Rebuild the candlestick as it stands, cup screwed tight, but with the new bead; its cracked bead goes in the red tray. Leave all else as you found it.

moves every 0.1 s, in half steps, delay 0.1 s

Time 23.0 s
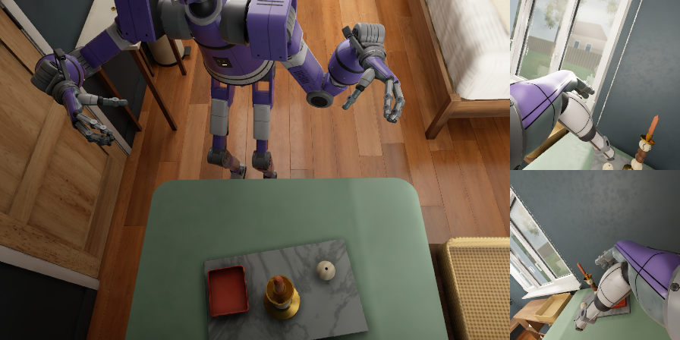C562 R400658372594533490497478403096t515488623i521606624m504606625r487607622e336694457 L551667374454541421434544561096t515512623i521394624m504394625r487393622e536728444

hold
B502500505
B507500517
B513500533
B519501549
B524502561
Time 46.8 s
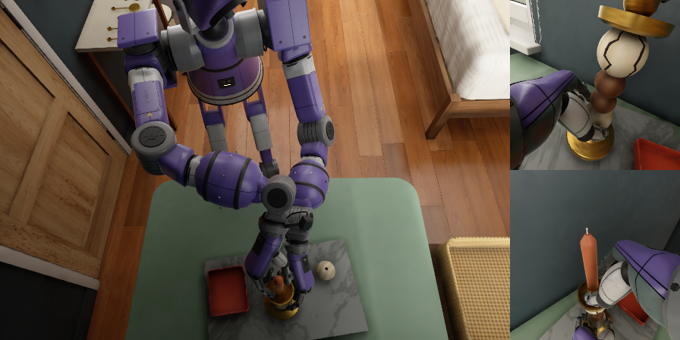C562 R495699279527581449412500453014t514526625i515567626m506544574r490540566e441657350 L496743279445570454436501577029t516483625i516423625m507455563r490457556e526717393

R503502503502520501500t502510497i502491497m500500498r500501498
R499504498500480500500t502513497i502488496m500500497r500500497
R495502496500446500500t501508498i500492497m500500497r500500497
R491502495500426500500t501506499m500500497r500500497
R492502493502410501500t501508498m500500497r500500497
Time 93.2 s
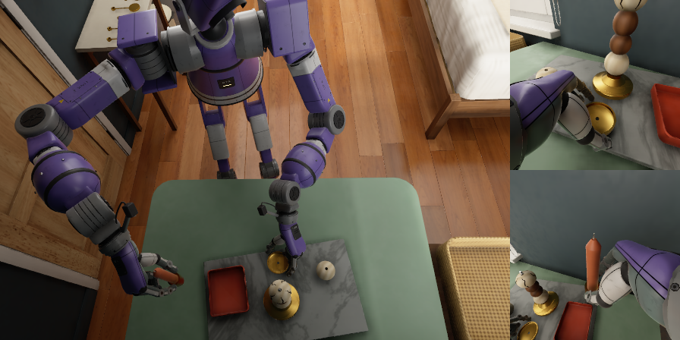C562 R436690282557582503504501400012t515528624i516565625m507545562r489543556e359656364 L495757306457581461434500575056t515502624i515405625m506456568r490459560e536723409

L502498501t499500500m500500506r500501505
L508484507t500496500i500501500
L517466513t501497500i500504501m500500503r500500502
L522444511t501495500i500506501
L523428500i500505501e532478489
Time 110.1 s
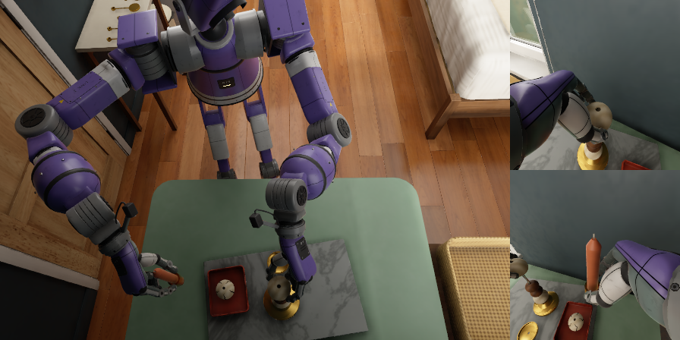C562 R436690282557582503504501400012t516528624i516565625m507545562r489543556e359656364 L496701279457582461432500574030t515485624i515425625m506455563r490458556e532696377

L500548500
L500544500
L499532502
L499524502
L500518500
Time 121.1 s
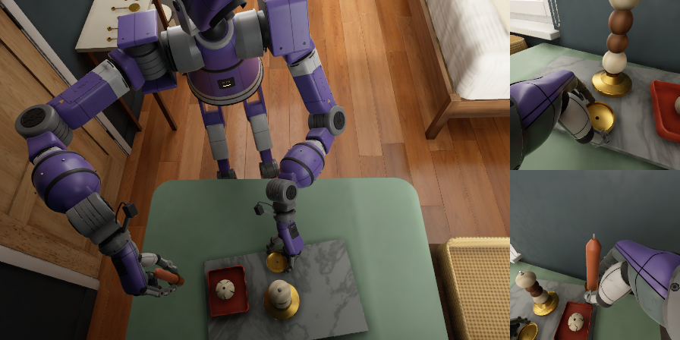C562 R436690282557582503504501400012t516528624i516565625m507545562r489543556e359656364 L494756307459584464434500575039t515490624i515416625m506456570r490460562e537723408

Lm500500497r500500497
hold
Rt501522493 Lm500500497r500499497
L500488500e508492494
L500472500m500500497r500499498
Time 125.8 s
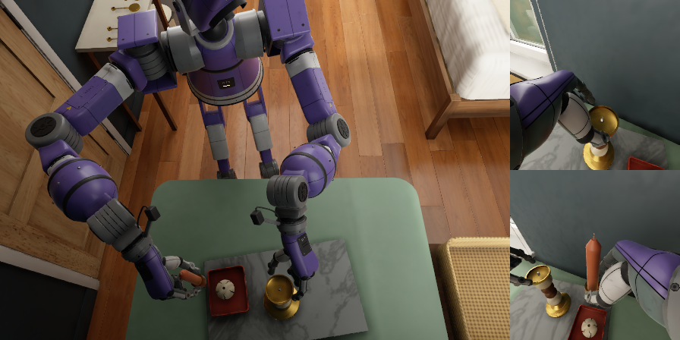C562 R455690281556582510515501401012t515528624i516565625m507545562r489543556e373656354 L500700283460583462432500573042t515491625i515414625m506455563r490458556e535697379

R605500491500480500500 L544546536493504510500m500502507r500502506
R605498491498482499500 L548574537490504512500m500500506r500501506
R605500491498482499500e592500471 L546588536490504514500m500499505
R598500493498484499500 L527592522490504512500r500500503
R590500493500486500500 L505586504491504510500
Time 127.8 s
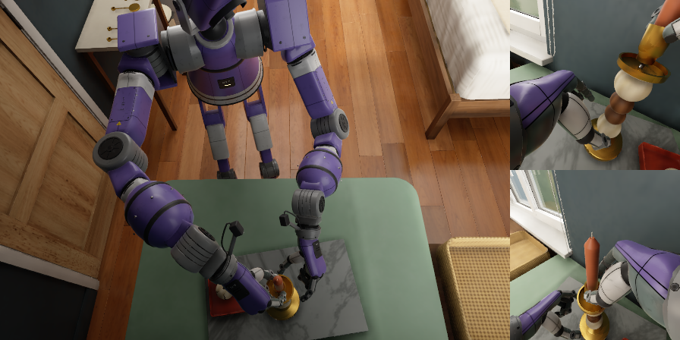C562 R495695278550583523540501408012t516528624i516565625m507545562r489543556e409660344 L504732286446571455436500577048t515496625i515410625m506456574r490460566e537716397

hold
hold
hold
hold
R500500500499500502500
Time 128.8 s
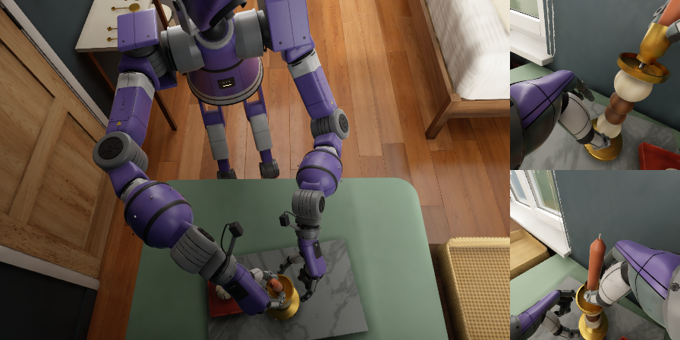C562 R494695278549584523540501408012t516528624i516565625m507545562r489543556e409660344 L504732286446571455436500577048t515496625i515410625m506456574r490460566e537716397

R500506500
R500508500
R500512500
R500500500
hold
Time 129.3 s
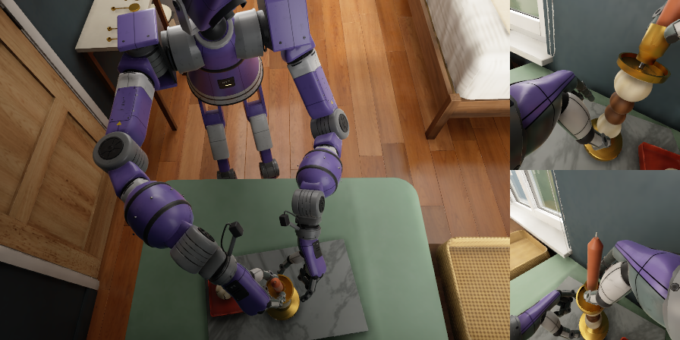C562 R494695278550584522540501408012t517528624i516565625m507545562r489543556e409660344 L504732286446571455436500577048t515496625i515410625m506456574r490460566e537716397

hold
hold
hold
hold
R501502502
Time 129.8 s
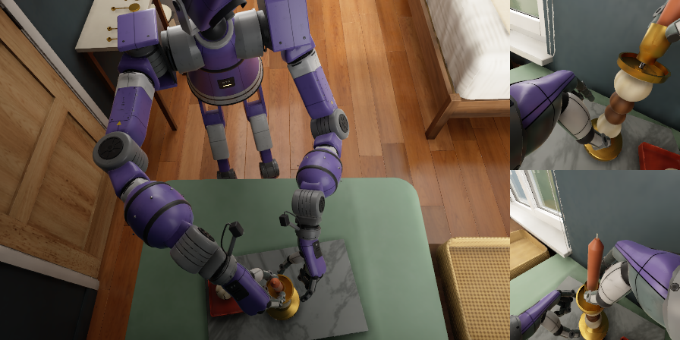C562 R494695278549584523540501408012t516528624i516565625m507545562r489543556e409660344 L504732286446571455436500577048t515496625i515410625m506456574r490460566e537716397

R501502502501500498500
hold
R500502500
hold
hold
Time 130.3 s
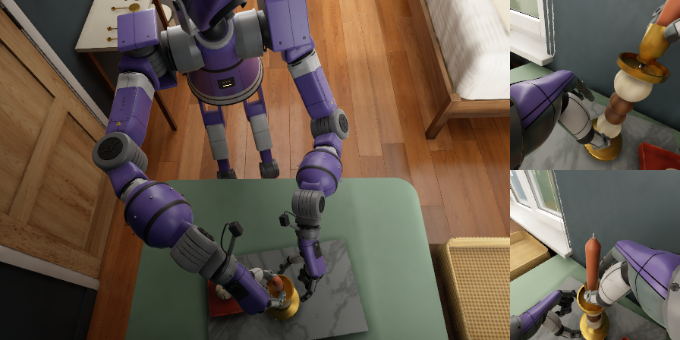C562 R495695278550584523540501408012t516528624i516565625m507545562r489543556e409660344 L504732286446571455436500577048t515496625i515410625m506456574r490460566e537716397

R502502501499500504500
R502504501496500507500
R502508501495500509500
R502512501498500506500
R500500500500500500500t500522493
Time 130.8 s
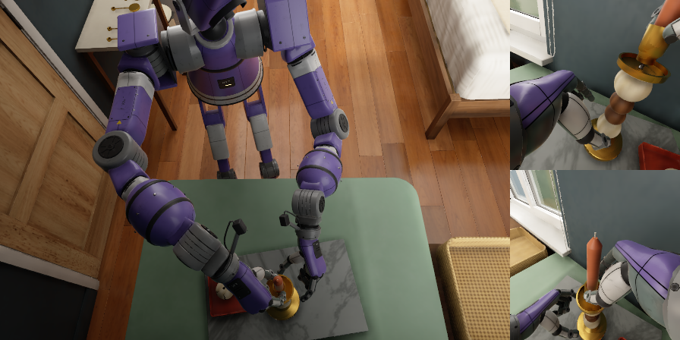C562 R495695279547586521540500408012t517528624i516565625m507545562r489543556e410659344 L504732286446571455436500577048t515496625i515410625m506456574r490460566e537715397

hold
hold
hold
hold
hold
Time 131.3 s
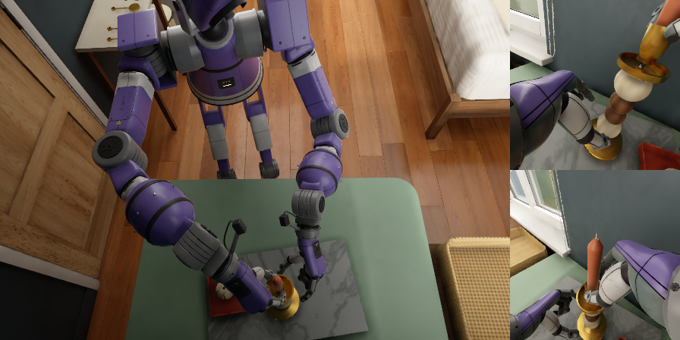C562 R495695279547586521540500408012t516528624i516565625m507545562r489543556e409659344 L504732286446571455436500577048t515496625i515410625m506456574r490460566e537716397

R502500499501500502500
R500500500
hold
R498502499
hold
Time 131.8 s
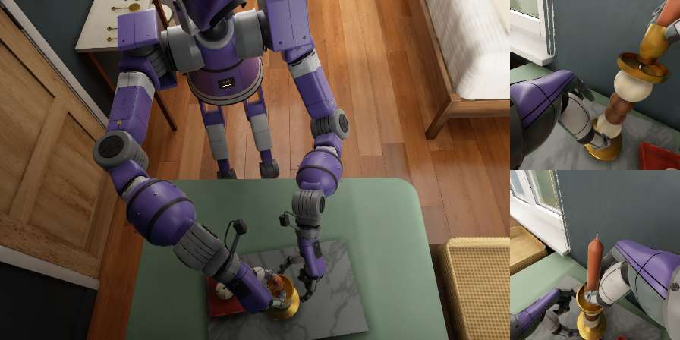C562 R495695278546586521540501408012t515528624i516565625m507545562r489543556e410658344 L504732286446571455436500577048t515496625i515410625m506456574r490460566e537716397

R498504499
R500506500
R500508500
R502510501
R500500500
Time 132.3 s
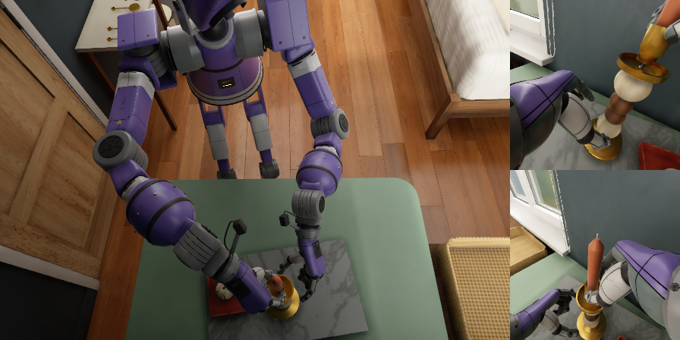C562 R495695279547586521540501408012t515528624i516565625m507545562r489543556e410659344 L504732286446571455436500577048t515496625i515410625m506456574r490460566e537716397

hold
hold
hold
hold
hold
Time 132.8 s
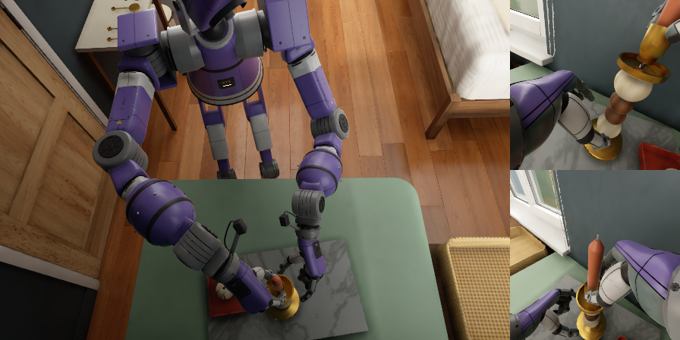C562 R495695279546586521540501408012t515528624i516565625m507545562r489543556e410658344 L504732286446571455436500577048t515496625i515410625m506456574r490460566e537716397

R502502499
hold
R502502499
hold
hold
hold
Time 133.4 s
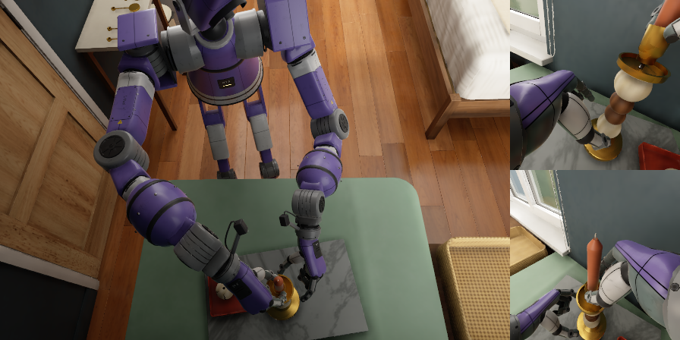C562 R495695278546586521540502408012t514528624i516565625m507545562r489543556e410659344 L504732286446571455436500577048t515496625i515410625m506456574r490460566e537716397

Rt504522493
R502496501
R502496501
hold
R500498500
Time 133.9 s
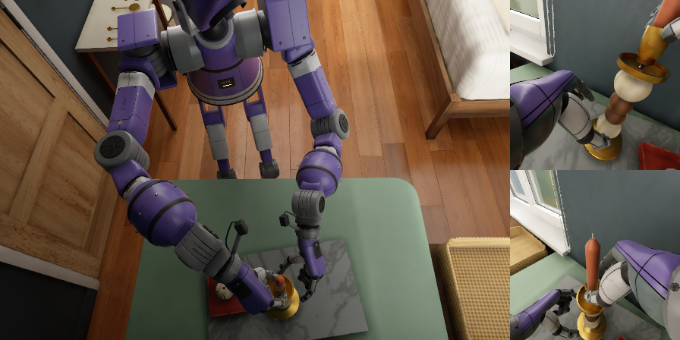C562 R495695278546586521540501408012t516528624i516565625m507545562r489543556e410658344 L504732286446571455436500577048t515496625i515410625m506456574r490460566e537716397

hold
hold
R500500500
R498504501
R498506501501500498500
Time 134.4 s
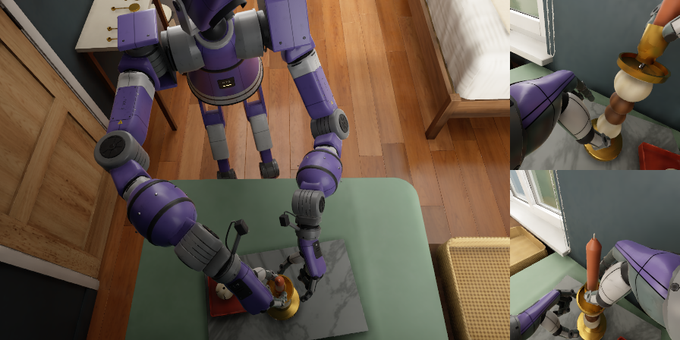C562 R495695278546586521540501408012t516528624i516565625m507545562r489543556e410658344 L504732286446571455436500577048t515496625i515410625m506456574r490460566e537716397

R498510499
R498512499
R500512500
R500500500
R500498500
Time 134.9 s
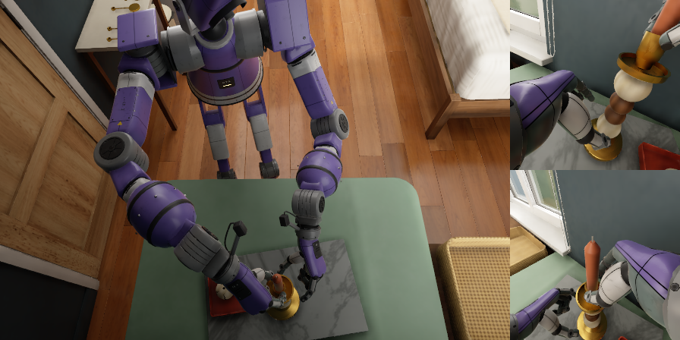C562 R495697278547586521540501408012t516528624i516565625m507545562r489543556e410660344 L504732286446571455436500577048t515496625i515410625m506456574r490460566e537716397

hold
hold
hold
hold
hold
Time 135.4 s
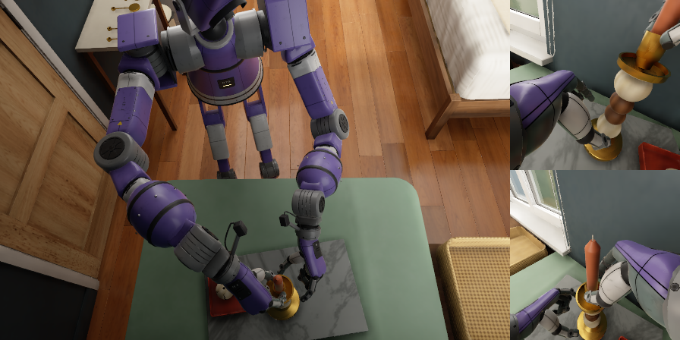C562 R495697278547586521540501408012t516528624i516565625m507545562r489543556e410660344 L504732286446571455436500577048t515496625i515410625m506456574r490460566e537716397

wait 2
R501500502
hold
R499502502502498501500
R499504502
R500506500
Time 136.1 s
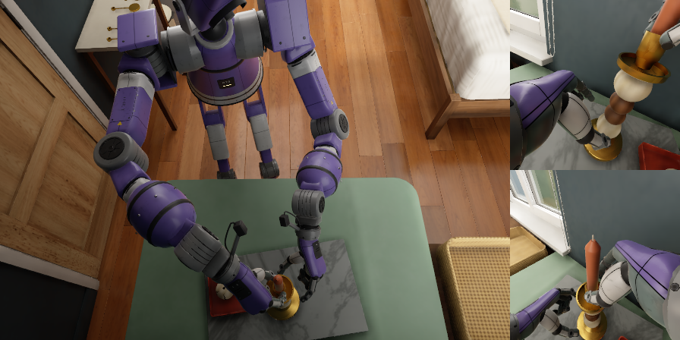C562 R495697278547586522540501408012t515528624i516565625m507545562r489543556e410660344 L504732286446571455436500577048t515496625i515410625m506456574r490460566e537716397

R500508500
R500498500
hold
hold
R499500502
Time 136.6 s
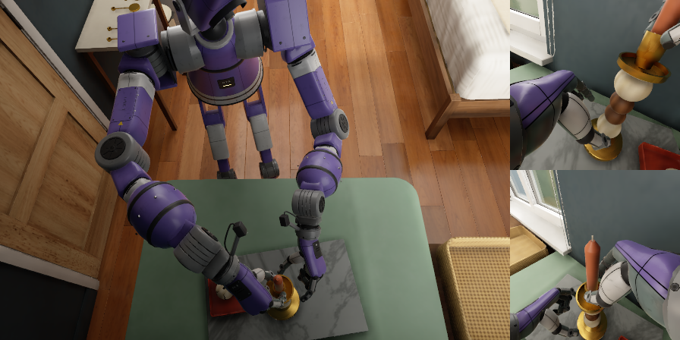C562 R495697278547586522540502409012t516528624i516565625m507545562r489543556e410660344 L504732286446571455436500577048t515496625i515410625m506456574r490460566e537716397

hold
hold
L492510493
L482524484
L471536477
L468540474t500498500i500503500
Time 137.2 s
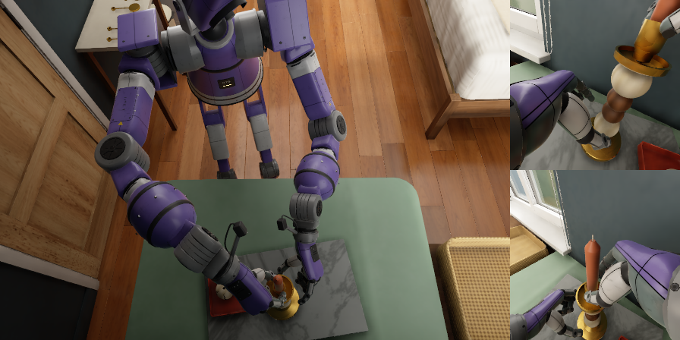C562 R495697278547586522540502409012t516528624i516565625m507545562r489543556e410660344 L501737283446571455436500577048t515496625i515410625m506456574r490460566e533716395

L473534479
L481526486t501489500i501511500m500500499r500500499
L492514493t500498500i500502500m500500501r500500501
Lt500491500i500508500m500500499r500500499
L500500500t500503500i500496500m500500501r500500501
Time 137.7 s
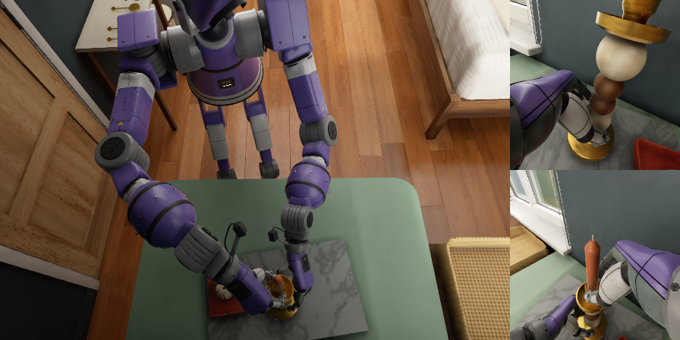C562 R495697278547586522540502409012t516528624i516565625m507545562r489543556e410660344 L496742279446571455436500577035t515488625i515419626m506456574r490460565e528716393

Lt500500499i500502500
Lt500497500i500505500
Lt500496500i500505500
Lt500495500i500505500
Lt500496500i500499500
Lt500501500
Lt501492499i501511498m500500499r500500499
Lt501482497i502521496m500500497r500500497
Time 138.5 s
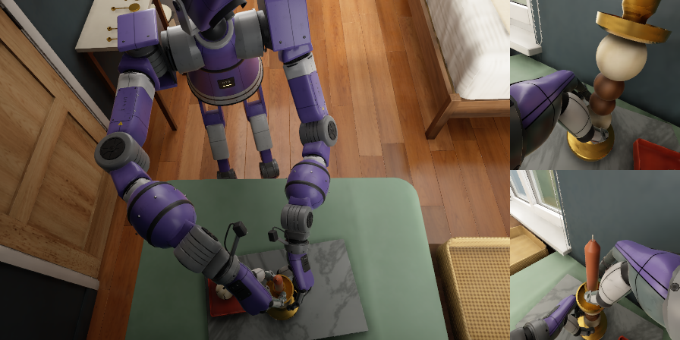C562 R495697278547586522540502409012t516528624i516565625m507545562r489543556e410660344 L496742279446571455436500577032t515486625i515421626m506456575r490460566e528716393

Lt502474495i503527494
Lm500500497r500500497
Lt502473494i503526494m500500497r500500497
Lm500500497r500500497
Lm500500497r500500497
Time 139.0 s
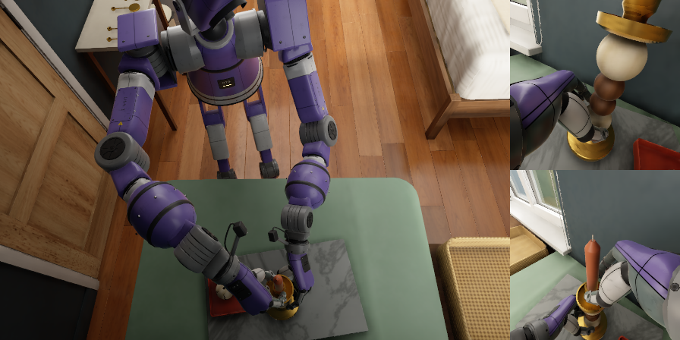C562 R495697278547586522540502409012t516528624i516565625m507545562r489543556e410660344 L496742279446571455436500577029t515484624i516424625m506456569r490460561e528716393

R500500500500504500500
R499500502500518500500 L500504500m500500497r500499497
R499500504500536500500 L500508500
R498502506501552502500e478472504 L500512500m500500497r500499498
R500502508501562502500e491482502 L500516500
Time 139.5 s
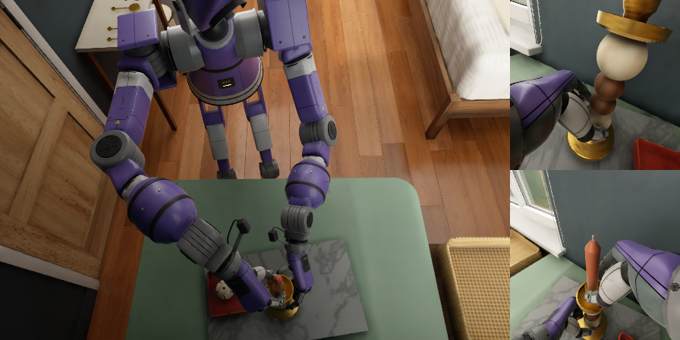C562 R495697279550586514524501403012t515528624i516565625m507545562r489543556e406656344 L496742279446570454436500577029t516484624i516424625m506456565r490459557e528716393

R500504508502576501500e511496499 L500516500m500499498r500499499
R502504509500592500500e542502498
R504502509500606500500
R508502509499612502500 Lt499474494r500499499
R508502507499604502500
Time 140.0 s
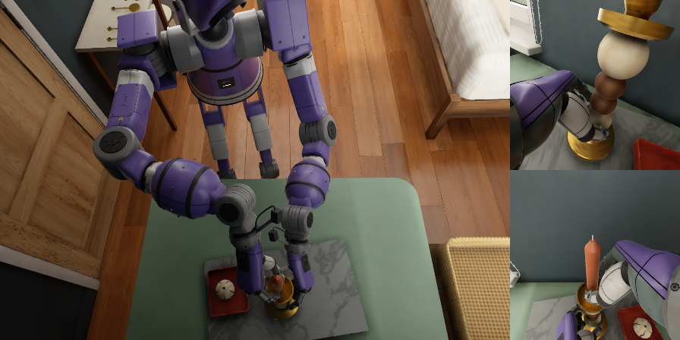C562 R495697279546585476451502413012t515528624i516565625m507545562r489543556e420654344 L496743279446570454436501577029t517484624i516424625m506455563r490458556e528717393

R507500506499588502500
R507502504500572500500
R505500504502564501500
R503496503501542502500
R501492502501518502500
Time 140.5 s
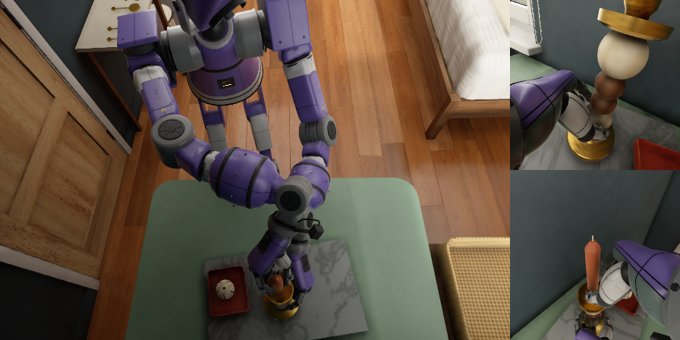C562 R495696279519586452406501466012t514528624i516565625m507545562r489543556e448656353 L497743279445570454436501577029t517484624i516424625m506455563r490457555e528717393

R500492500t506522493
R500492500
hold
Rt499518494i502482493
Rt499514495i501486495
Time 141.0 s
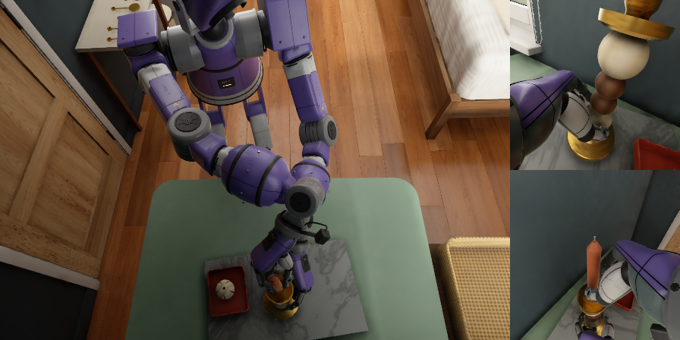C562 R495695279517586451405501468004t517533623i516560624m507545562r489543556e450655354 L496743279445570454436501577029t517484624i516424625m506455563r490457555e528716393

Rt500505499i501495499
Rt501500500i501500500
Rt501499500i501501500 Lt498474494
R500504500t501498500i500502500
Ri500502500
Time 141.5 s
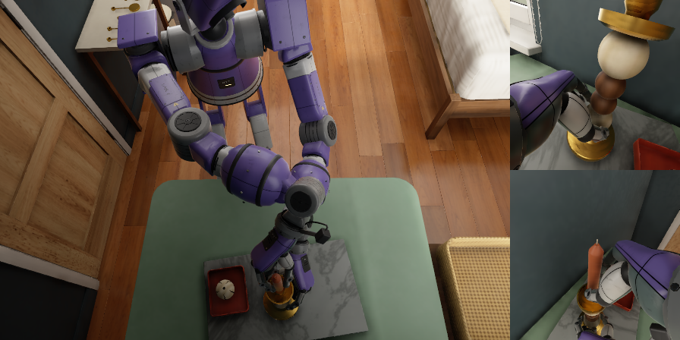C562 R495695280517586451405501468008t517530624i517562625m507545562r489543556e450655354 L496743279446570454436501577029t517484624i516424625m506455563r490457555e528717393

Rt500494500i500507500m500499502r500499502
Rt499492500i499510500m500499506r500499505
Rt498493500i498512500r501499505
Ri498505501m500500506r501499506
Rm500500506r500499505
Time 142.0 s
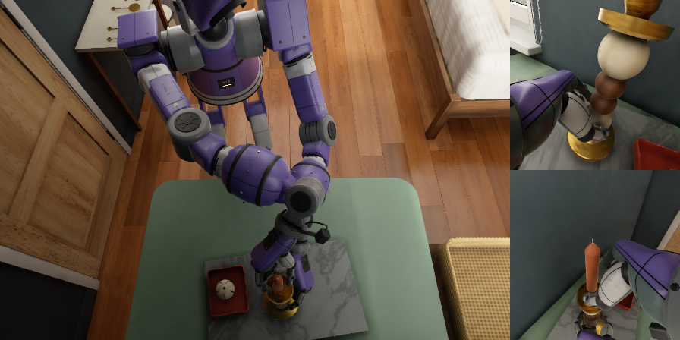C562 R495695280517586452405501468021t516523624i515574625m507544568r490541561e450655354 L496743279445570454436501577029t517484624i516424625m506455563r490457555e528717393

Rt499499500r500499504
Ri500499500m500500503
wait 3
R501502498
R501504496
Lt497474494i502526493
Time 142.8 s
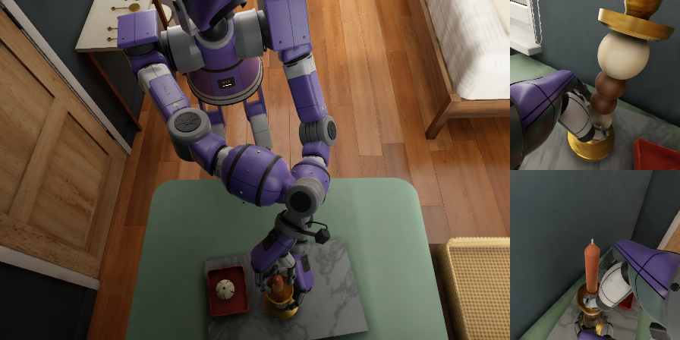C562 R495695280517586452405501468022t515521624i515573625m507544574r490540566e450655354 L496743279446570454436501577029t517484624i516424625m506455563r490457555e528717393

hold
R501502498
hold
R499502498498496499500i500499500
R497504497496478499500
R495506496494458498500
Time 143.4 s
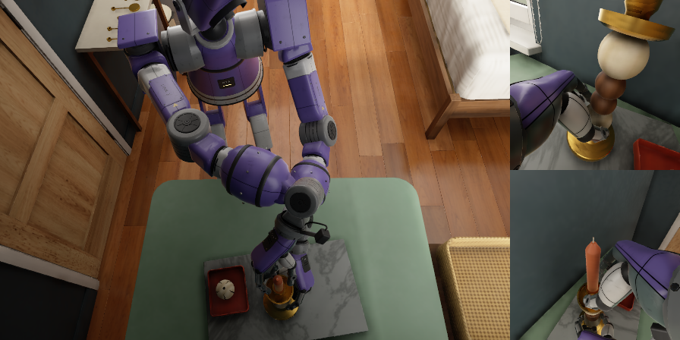C562 R495696279522585452409501459022t515521624i515573625m507544574r490540566e446655352 L496743279445570454436501577029t517484624i516424625m506455563r490457555e528716393

R491506495493448496500
R492506498493446496500i500499500
R493510496495428496500
R494512492499404498500i500499500
R491512489501396498500t500502500i500496499
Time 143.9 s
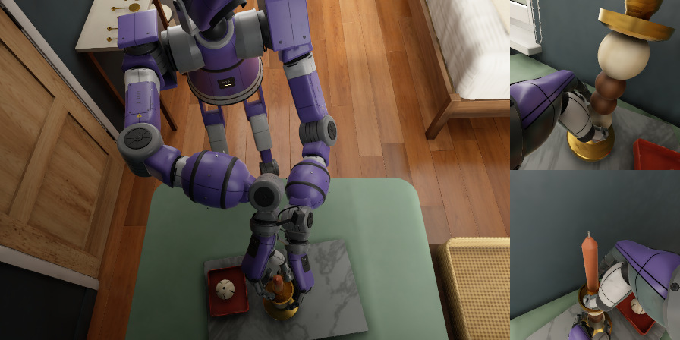C562 R495698279547582468445500417021t515521624i515572625m507544574r490540566e416655344 L496743279445570454436501577029t517484624i516424625m506455563r490457555e528716393

R495506490502406499500t500499501i500499500
R498504491502414501500t500502500i500497500e447500503
R499502489501424498500t500501500i500499500e472498502
R498498487499434498500t500505500i500495500
R500500487499440498500i500499500
